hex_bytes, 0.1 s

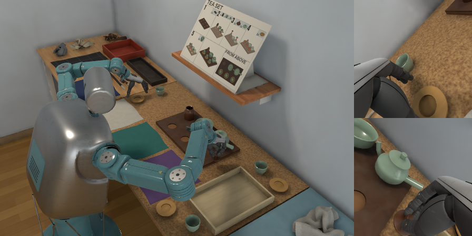R 183 1021 1135, 0 100 0, 82 0 57, 8, tips 15 33 124, 21 55 126, 4 57 125. L -221 1043 1680, 0 100 0, -88 0 -47, 96, tips 15 13 123, 21 -103 125, 4 -108 124. Base. Camera 1098, 1 59 81, 100 -1 0

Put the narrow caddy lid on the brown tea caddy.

8C781F7D98017FE7EAFFF800800800800800800800800800800800800800800800008800800800800800800800800800800800800
